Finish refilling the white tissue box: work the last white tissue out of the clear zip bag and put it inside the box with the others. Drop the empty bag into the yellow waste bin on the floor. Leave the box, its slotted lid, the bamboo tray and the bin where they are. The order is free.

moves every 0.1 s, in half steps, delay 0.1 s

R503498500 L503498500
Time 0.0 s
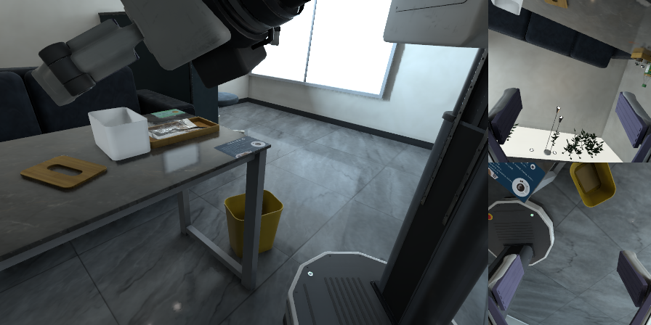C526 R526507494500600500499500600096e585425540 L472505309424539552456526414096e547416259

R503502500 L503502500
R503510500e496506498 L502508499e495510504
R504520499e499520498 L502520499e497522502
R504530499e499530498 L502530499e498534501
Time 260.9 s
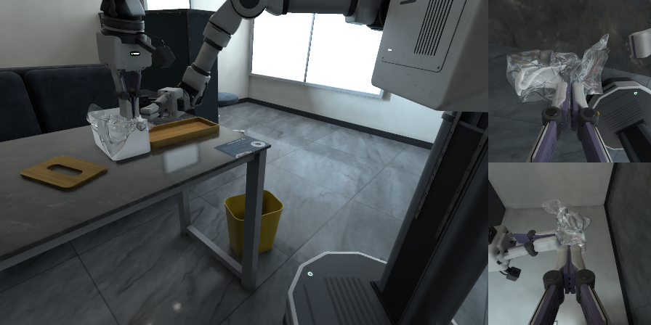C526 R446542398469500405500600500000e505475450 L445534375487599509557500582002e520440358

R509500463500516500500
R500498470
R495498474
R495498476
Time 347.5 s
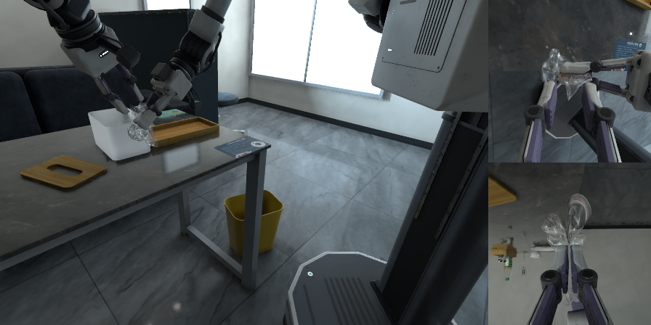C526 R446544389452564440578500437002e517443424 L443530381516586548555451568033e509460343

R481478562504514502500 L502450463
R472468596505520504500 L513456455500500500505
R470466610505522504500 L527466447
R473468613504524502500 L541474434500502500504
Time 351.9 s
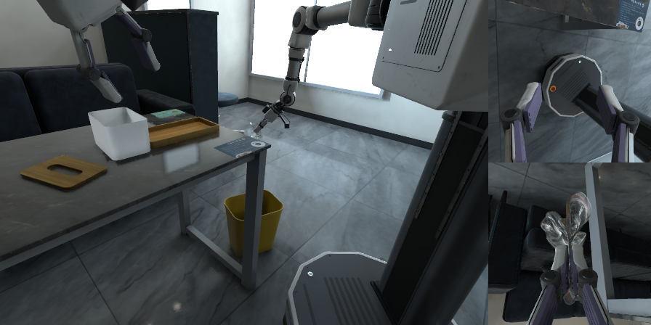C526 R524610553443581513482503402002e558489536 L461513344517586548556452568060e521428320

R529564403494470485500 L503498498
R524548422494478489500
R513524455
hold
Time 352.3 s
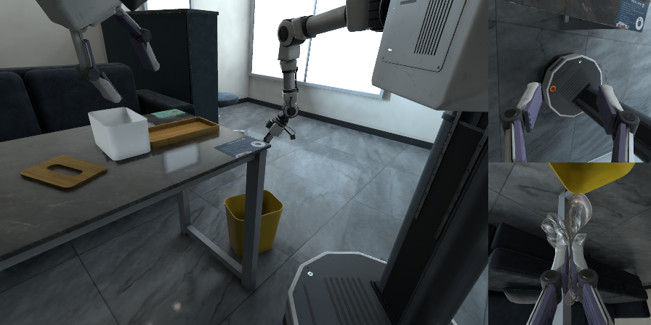C526 R529621538449586502499501400002e549497529 L461513344517586548556452568060e521428320

hold
R502496499
hold
R502496499500500500500
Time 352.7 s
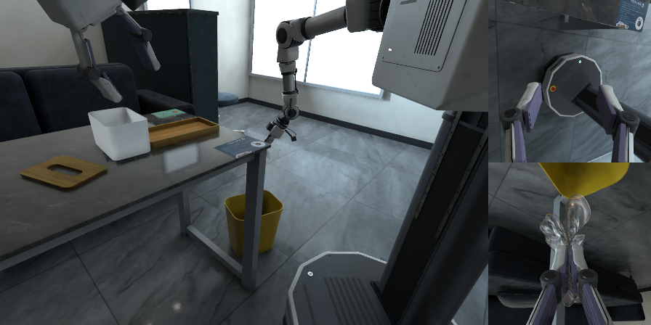C526 R530622536450586500500501400002e548497529 L461513344517586548556452568060e521428320

L500500497
L499500496
hold
hold
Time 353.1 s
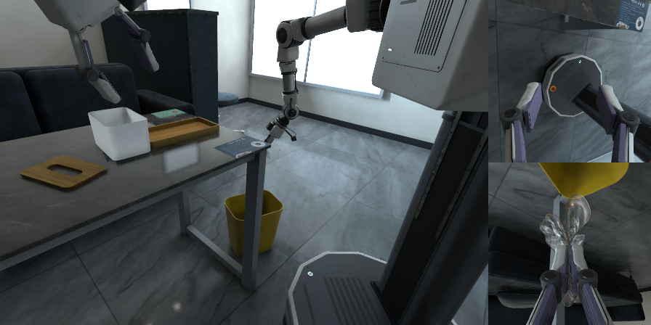C526 R530622536450587500500500400002e548497529 L460513344517586548555451568060e521428320

hold
R495536494500504500500
R490576490500508497500
R487598482500510497500
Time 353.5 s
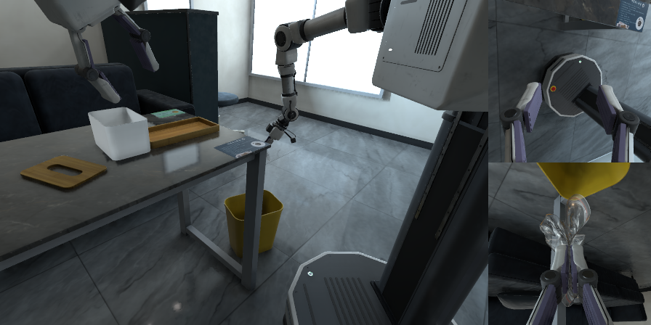C526 R528629536450587501498500400002e543505523 L461513344517586548556452568060e521429320

R488598481500512497500
R488598481502514499500
R490596483502514499500
R490598483502514499500
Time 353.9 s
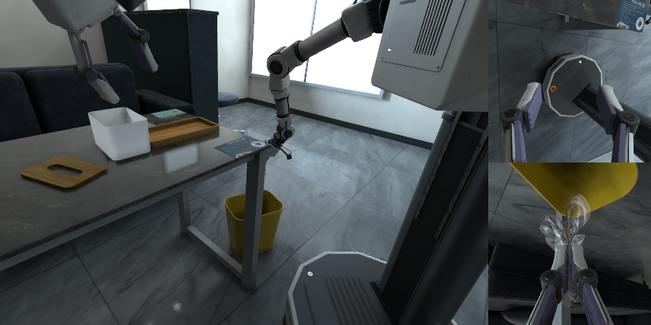C526 R526649533452588504490499401002e540527507 L460513344517586548556452568060e521428320

R490596483503512498500
R488598481502512496500
R490592483500512497540
R495558486500510500540
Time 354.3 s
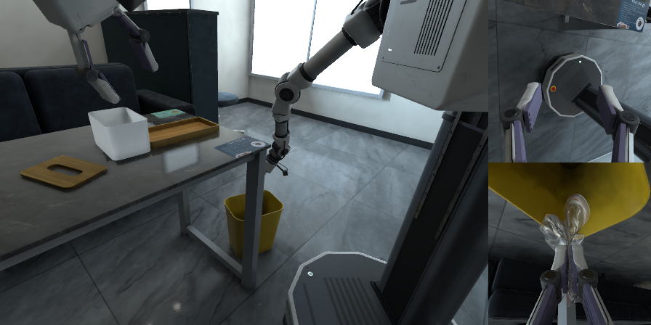C526 R523667530454589507483499401002e546543498 L460513344517586548555451568060e521428320

R500522493503506500540
R500500497503502500540
R499498498501500502528 L502500499
hold
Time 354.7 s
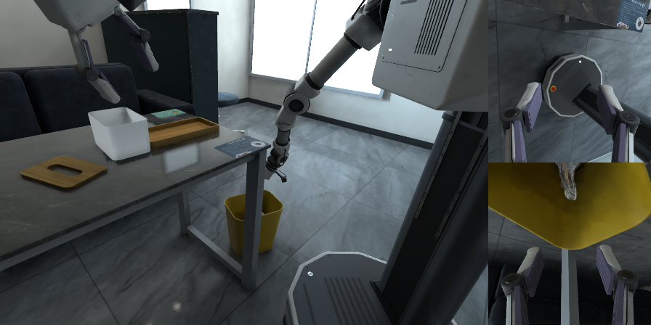C526 R523672529454589509480500402069e554552493 L460513344517586548555451568060e521428320

hold
hold
hold
hold
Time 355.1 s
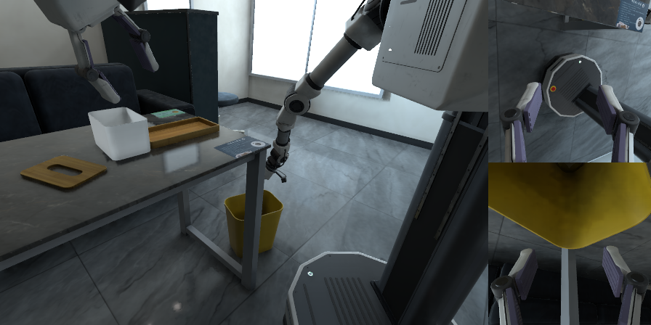C526 R522672529454588509480500402071e555552493 L460513344517586548555452568060e521428320

hold
hold
hold
hold
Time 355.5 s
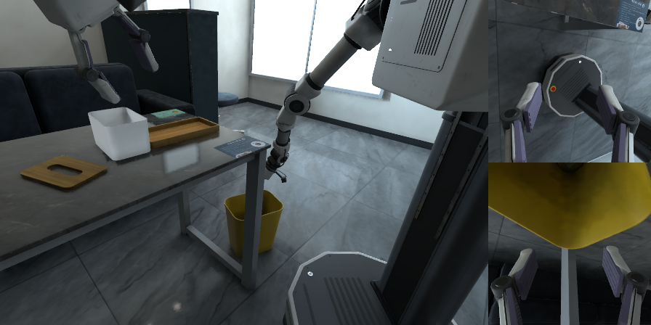C526 R523672529454588509480500402071e555552493 L460513344517586548555451568060e521428320

hold
hold
R512458506501496502506
R524418512501494502513
R528394514501492502500
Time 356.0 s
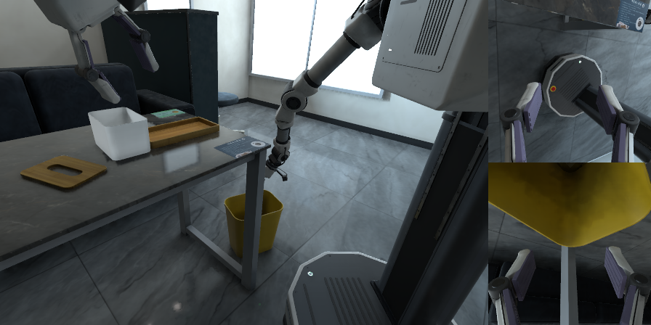C526 R525665530453588509482501402084e547543497 L460513344517586548555452568060e521428320

R528398511500490503506
R528396514500490503500
R528396514500490503506
R528396514498490501500
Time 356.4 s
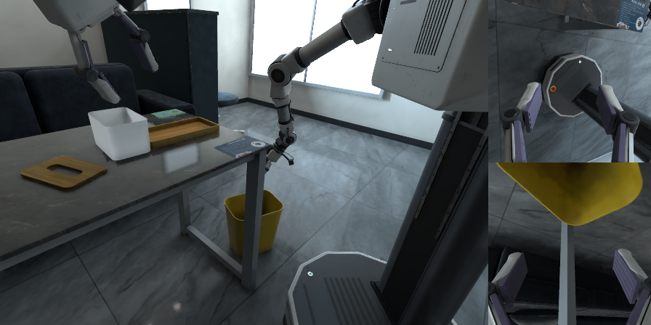C526 R530647533452587507487501401093e540528507 L460513344517586548555451568060e521428320

R525404514497492502500
R516436508
hold
R502494499
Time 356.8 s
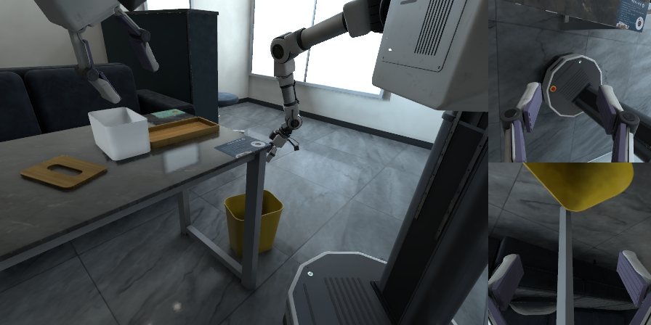C526 R534632535451587505491500400096e543509521 L461513344517586548556452568060e521429320

hold
hold
hold
hold
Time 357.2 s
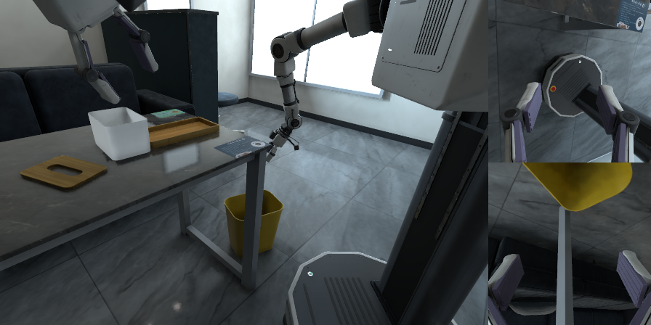C526 R534632535450587504492500400096e543509521 L460513344517586548555451568060e521428320

hold
hold
hold
hold
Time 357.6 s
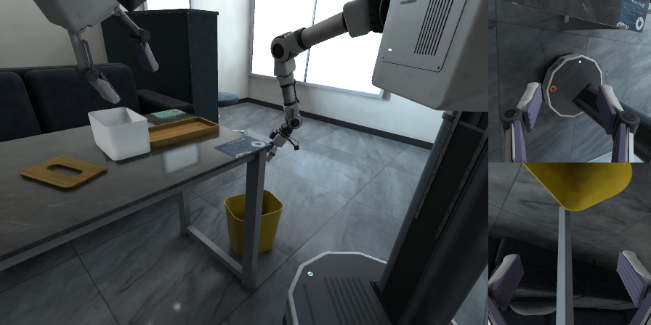C526 R534632535450587504492500400096e543509521 L460513344517586548555451568060e521428320

hold
hold
hold
hold
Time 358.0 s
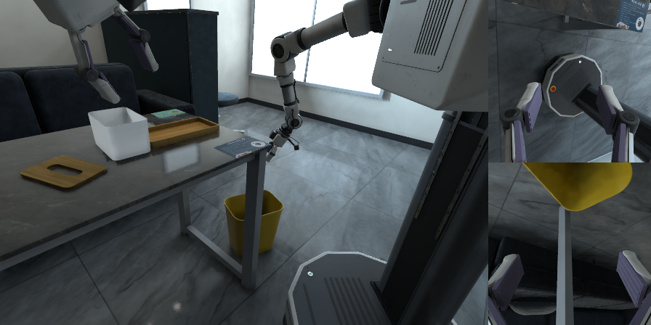C526 R534632535450587504492500400096e543509521 L460513344517586548555451568060e521428320

done
